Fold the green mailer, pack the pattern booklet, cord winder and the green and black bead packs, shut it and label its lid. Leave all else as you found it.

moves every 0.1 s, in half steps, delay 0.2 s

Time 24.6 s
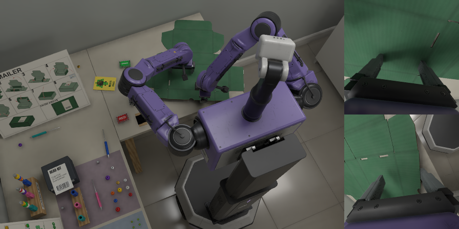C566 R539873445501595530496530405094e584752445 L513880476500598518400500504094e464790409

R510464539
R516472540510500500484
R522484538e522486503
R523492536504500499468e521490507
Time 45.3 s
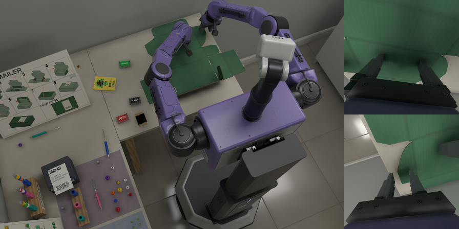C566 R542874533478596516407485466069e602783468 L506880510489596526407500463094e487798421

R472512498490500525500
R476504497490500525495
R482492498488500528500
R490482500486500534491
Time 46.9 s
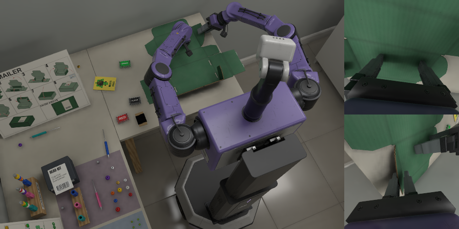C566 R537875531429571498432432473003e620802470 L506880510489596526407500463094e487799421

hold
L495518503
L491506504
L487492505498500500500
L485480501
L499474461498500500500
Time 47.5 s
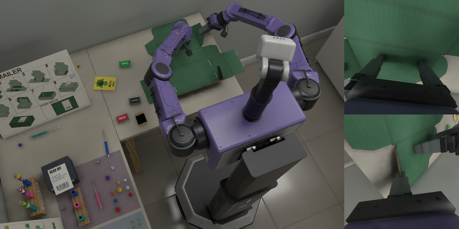C566 R537875531429570498433431473002e620802470 L506880510490596526407500463094e487798421

L520472410497500497500e426438473
L535476369493500496500e413428460
L542480348491500496500e420430455
L542492339489500495500e434440457
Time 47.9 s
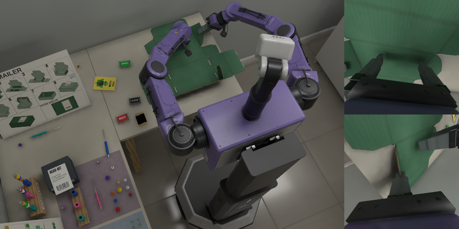C566 R537876531429570497433431473002e620802470 L507876502490596525407500463094e477790418

L540504337489500495500e446452459
L537518336488500497500e455466463
L533524341488500497500e460478467
L524526382e478490481
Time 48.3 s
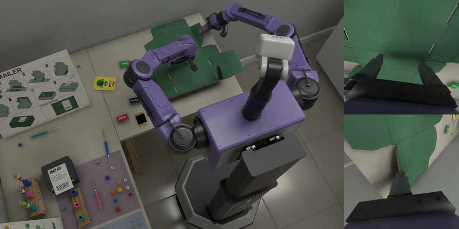C566 R537876531429570497433431473002e619802470 L514874477492598521407500463094e467781411

L515526434
L506526475
L502526492
L500526498
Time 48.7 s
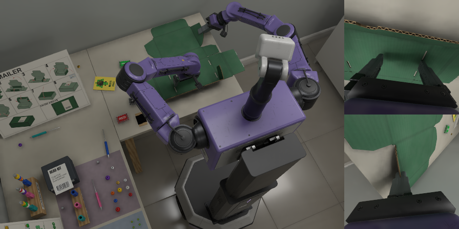C566 R536876531429570497433431473002e620802470 L517878459493598517407500463094e464780408

L500524500
L498524500
L498524500498500500500
hold
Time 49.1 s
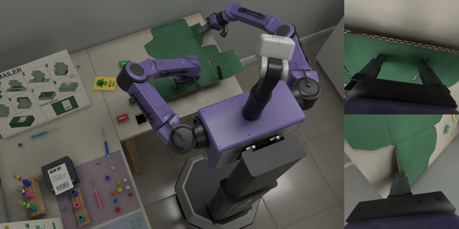C566 R536876531429570498433431473002e619802470 L518880459493598517407500463093e464780409

R500508502
hold
L500522500
R500500500506502501500
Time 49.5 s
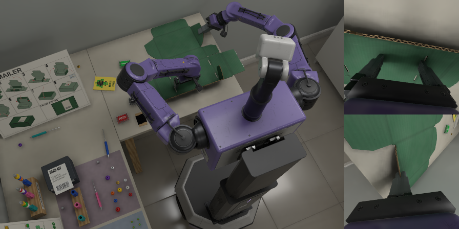C566 R536876531429570498433431473002e619802470 L518880459493598516407500463093e464780409

R502486498517502506500
R504468493529500515500
R507450487539498525500 L498522500
R509438479544496534500
R512432472544492543500
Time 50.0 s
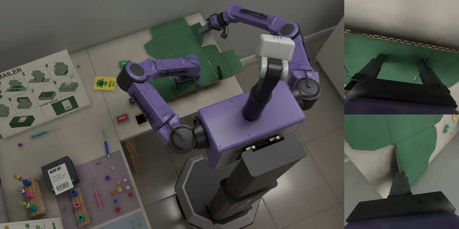C566 R537873530425566505436431466002e629799471 L518880459494598516407500463093e464780409

R516430465543490546500
R520430457541486546500
R522432449539484546500
R525440444536482541500
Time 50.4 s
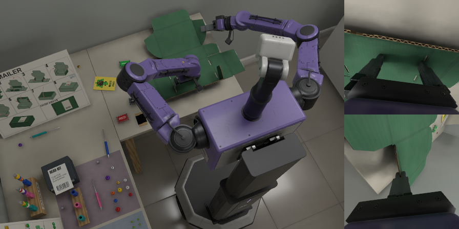C566 R539862526412544518454430445002e648806466 L518880458494599516407500463093e464780409

R526448438533482536500
R525456434530484529500
R526464428527486525500
R525474424525490518500
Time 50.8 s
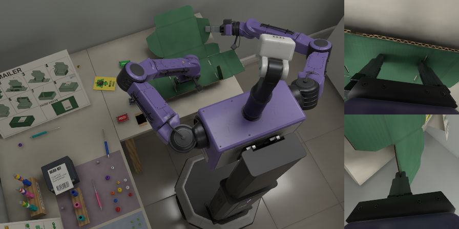C566 R544852518404520518474437427003e659817457 L518880458494599516407500464093e464780409

R526486422524494513500
R524498419521498507500e549522445
R524510421520502502500
R523524425516504500500
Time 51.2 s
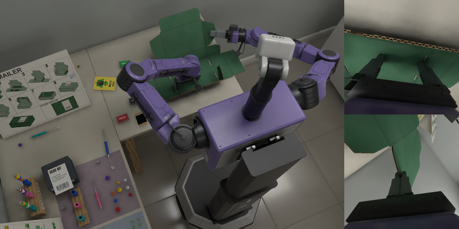C566 R548847507402506518482449416006e668822448 L518880458494599516407500464093e464780409

R519536433511506496500
R515546442506508493500
R510548455502508492500
hold
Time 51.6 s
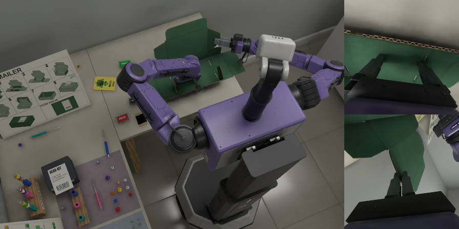C566 R552847496403500523479460411012e674826438 L518880458494598516407500464093e464781409

R494532499485496493500
R481518531467486493500
R472510561451478491500
R465510582440472493500
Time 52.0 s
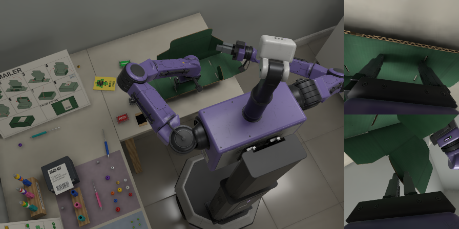C566 R554849492403501526476462410016e674826437 L518880458493598517407500464093e464781409

R460516596433472497500
R457528599428472500500
R455542599422474501500
R456556595420478501500
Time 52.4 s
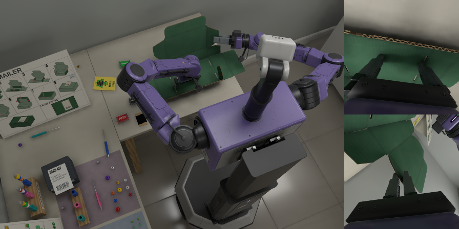C566 R549849506401509511486438423013e664818453 L518880458494598516407500464093e464781409

R460554577428484500500
R471538549
R481516522473496500500
R492504508487500501500 L498522500
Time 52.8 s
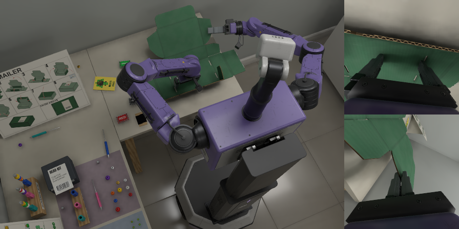C566 R544858521401511494493413452007e643820463 L518880458494599516407500463093e464780409

hold
hold
R502488490520502502500
R510478475543502499500
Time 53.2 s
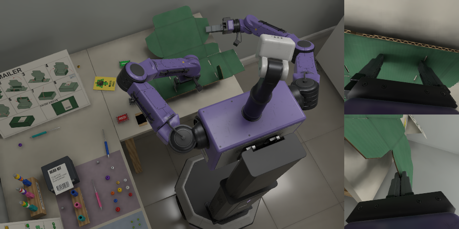C566 R543859522401511492493410457007e641820463 L518880458493598516407500463093e464780409

R518468455552506497500e589488471
R524462438548508496500
R529466425542510495500
R531472415540512495500
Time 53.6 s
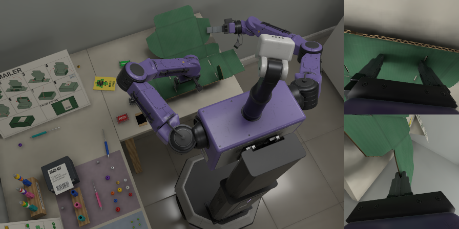C566 R545854517401513501490425435004e653819459 L518880458494599516407500463093e464780409

R530486410538514496500
R528500410536514496500
R527516416530514494500
R523530423522512493500
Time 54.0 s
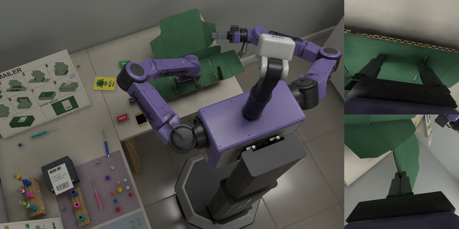C566 R550849504402511514482444419007e668817450 L518880458494599516407500464093e464780409

R518540436516512491500
R514548446510512492500
R511552459506510493500
R507554469502510492500
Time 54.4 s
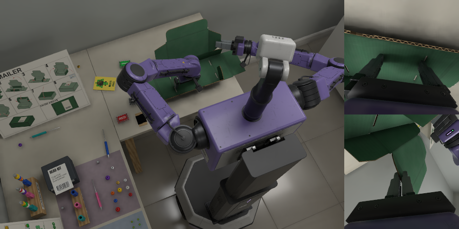C566 R554849493403509524474458413011e676821440 L518880458494598517407500464093e464780409

R503548484
R498540498491502494500
R489526520479492495500
R482510545466482497500
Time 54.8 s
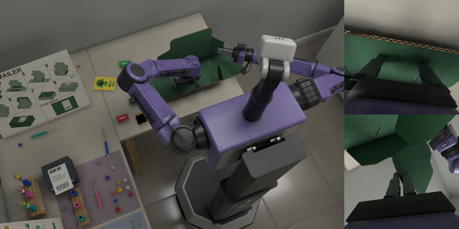C566 R555852489405508529470463412014e677825434 L518880458493598517407500464093e464781409

R475504568451474497500e460444589
R469502583443472500500
R465508593438472501500
R464516597436474502500
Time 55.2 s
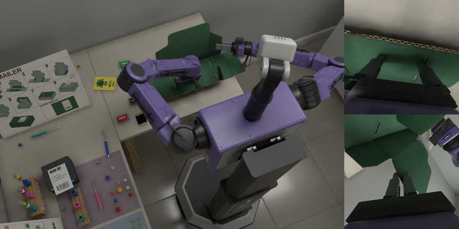C566 R552851498402513515480447418014e672817446 L518880458493598517407500464093e464780409

R463526594434476504500
R462532588434480504500
R467534577439486505500
R473534566448490505500
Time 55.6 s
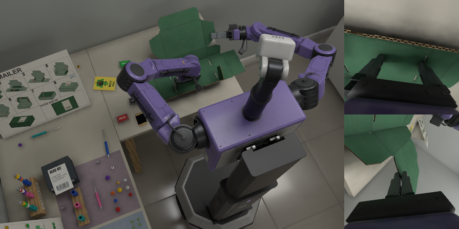C566 R547855513401515496491422438007e656817459 L518880458494599516407500464093e464780409

R482526545462496504500
hold
hold
hold
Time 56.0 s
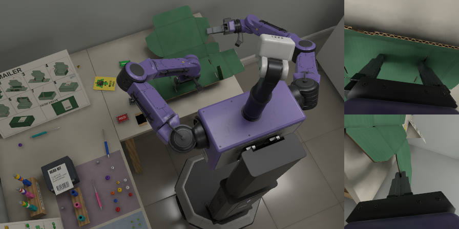C566 R544859520402512488494410456004e641820463 L518880458494598516407500463093e464780409

hold
R498502508495502503526
hold
R499506504
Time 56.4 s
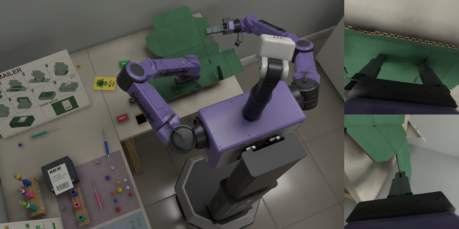C566 R544859521401512488495410457020e640820463 L518880458493598516407500463093e464780409

R498506502
R503504503
R541500507
R583496512
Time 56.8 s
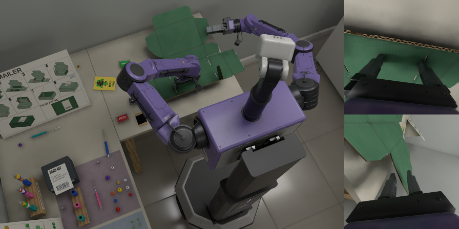C566 R543859521401511488495409458030e640820463 L518880458493598516407500463093e464780409

R585496513
hold
R520500504
hold
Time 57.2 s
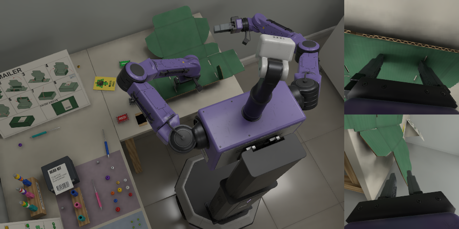C566 R555858522401511489495409458030e647818462 L518880458493598516407500463093e464780409

hold
hold
hold
hold
hold
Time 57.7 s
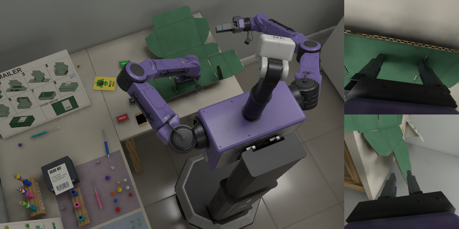C566 R556858522401511489495409458030e647818462 L518880458493598516407500463093e464780409

R500502502
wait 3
R486496515511504498500
R475488527523510497500
R465482535531514497500
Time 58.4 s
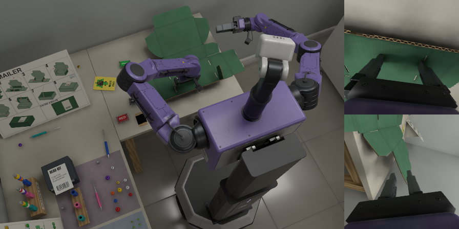C566 R556858522401511489495410457030e647818462 L518880458493598516407500463093e464780409

R463482537534514495500
R460492524525510497500
R459502511515506499497
R457510501
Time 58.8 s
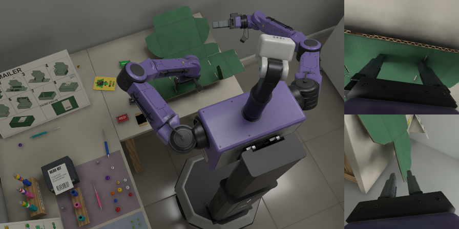C566 R550854527401514498490419443030e646817463 L518880458493598516407500463093e464780409

R456514496500502500497
R456516496
R458516495498500498496e475514501
R470512497
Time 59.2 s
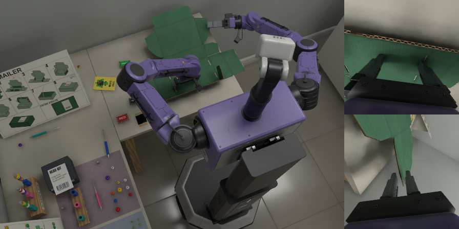C566 R543856527401514500489420441024e642818464 L518880458493598516407500463093e464780409

R484508500500500500480
hold
hold
hold
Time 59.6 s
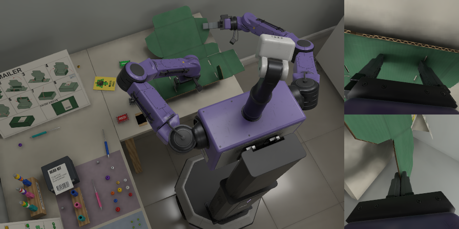C566 R539857526401514499489420441007e640820463 L518880458493598516407500463093e464780409

R497508503494500499500
R493524513472500490500
R489542522446500478500
R489554522429500470500
R491554514426500465500
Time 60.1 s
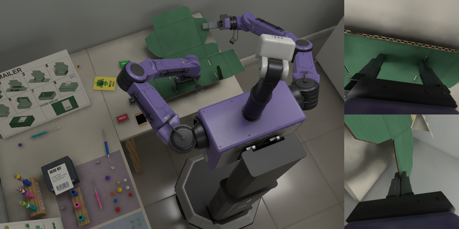C566 R539859528402518497485414451007e636819465 L518880458493598516407500463093e464780409

R495544503434500467500
R500534492443500469500
R502522482457500474500
R506512475466498478500
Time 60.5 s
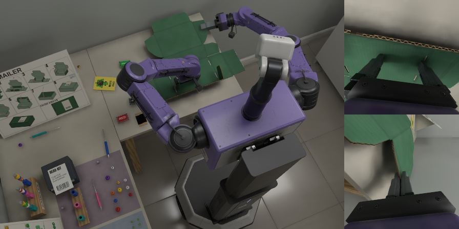C566 R538866530406532489470406484007e624816467 L518880458494599516407500463093e464780409

R506504473477498483500
R507500471483498486500
R504498472488498489500
R504500474490498490500
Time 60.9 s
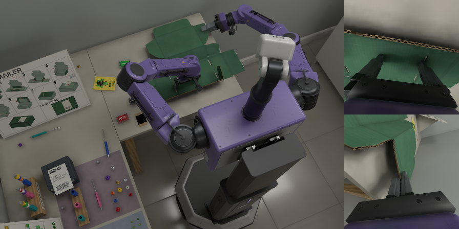C566 R540867526410540484460408497007e627813468 L518880458494599516407500463093e464780409

hold
hold
hold
hold
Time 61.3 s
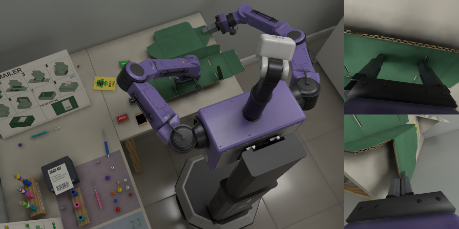C566 R541866524412543482456410500007e630810469 L518880458494599516407500463093e464780409

R502480482526498510500
R507454467557498521500
R514432446584498529500e650492462
R522424427599500532500
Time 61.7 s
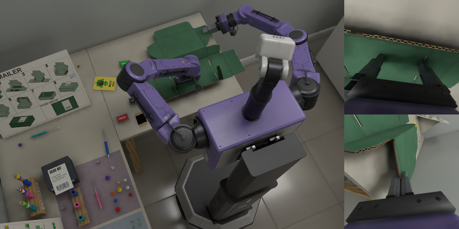C566 R541863522410541488460409489007e637809468 L518880458494599516407500463093e464780409

R525430415605500534500
R529442408601502533500
R528462410590502528500
R527480416574502525500
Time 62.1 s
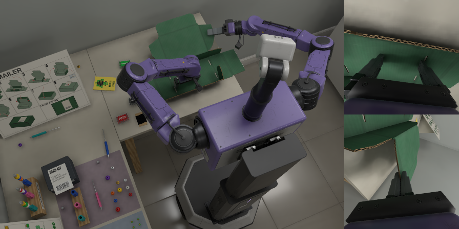C566 R546851511403524508476423440006e661812457 L518880458494598516407500463093e464780409

R522496427561504520500
R520508439546504514500
R515516450533504509500
R511520461523504505500
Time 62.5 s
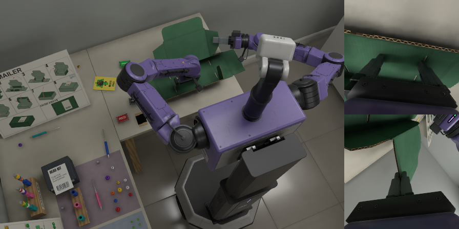C566 R551848498402508517482449416006e672821445 L518880458494598516407500463093e464780409

R506520475514504503500
R501516486
hold
hold
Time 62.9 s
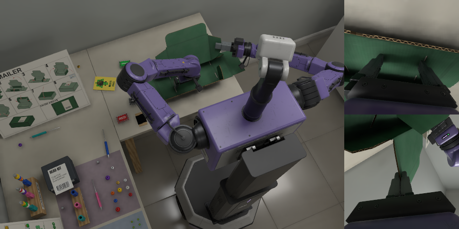C566 R553849493402502520481459411006e674825439 L518880458493598516407500463093e464780409

hold
R496512499
hold
hold
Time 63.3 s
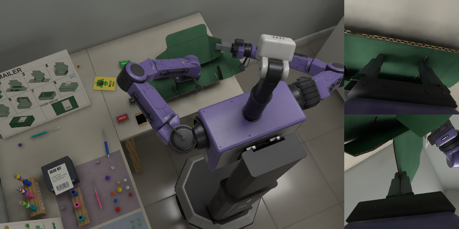C566 R553850493402502520481459411007e674825439 L518880458493598516407500463093e464780409

hold
hold
R487504522484492498500
R478498544472486498500
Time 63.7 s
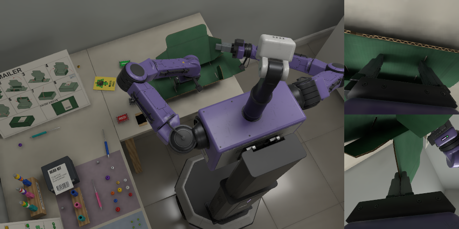C566 R553850493402502520481459411007e674825439 L518880458493598516407500463093e464780409

R467494573458480497500
R462498590448478495500
R455512601442478493500
R452526604438482492500e393494576
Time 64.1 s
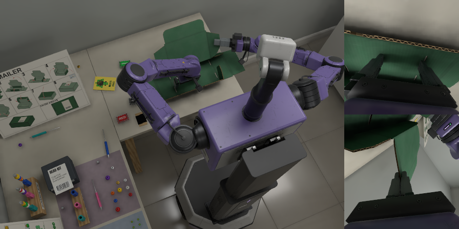C566 R550848502401505510489443419006e668821448 L518880458493598516407500463093e464780409

R452548604433486489500e374504570
R454560598433488487500
R464552570451492489500
R475534538475496492523
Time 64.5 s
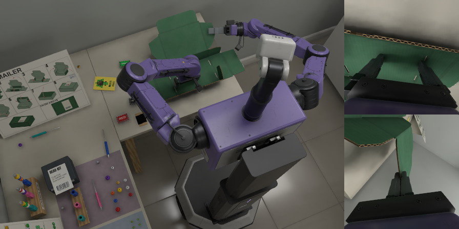C566 R543853519401510497493417444007e649820460 L518880458493598516407500463093e464780409

hold
hold
hold
R509502506498502500500
